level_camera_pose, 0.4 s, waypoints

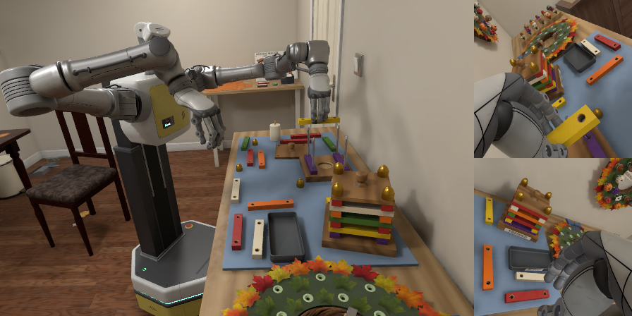R -100 298 778, 0 100 0, 78 0 -62, 30, tips 15 27 134, 25 74 136, 7 73 136, -11 75 132. L 245 337 1021, -1 100 1, 7 -1 100, 19, tips 15 -31 134, 25 -67 135, 6 -66 135, -11 -65 131. Base. Camera 558, -3 42 91, 100 8 0
R475575445500600500578500438030t500500500i500500500m500500500r500500500 L561584505499600501507499600019t500500500i500500500m500500500r500500500 B500500500

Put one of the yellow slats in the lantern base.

R475575444500600500578500438030i500499500 L568586492500600500507500600004t502479493i499511496m500506498r500504499
